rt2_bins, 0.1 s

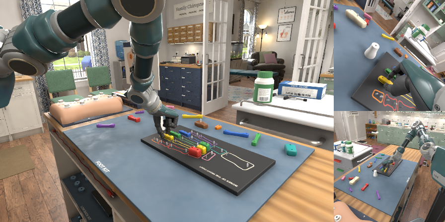R 250 -498 41, 3 -3 -100, 71 -70 4, 3, tips 15 35 125, 15 60 127, 6 45 63, -10 44 56, -22 42 51. Base. Camera -478 -523 362, 95 2 -30, 1 -100 -4

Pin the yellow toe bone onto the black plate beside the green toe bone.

0 129 128 133 128 128 128 243 128 127 128 128 129 128 128 128 128 128 128 128 128 128 128 128 128 128
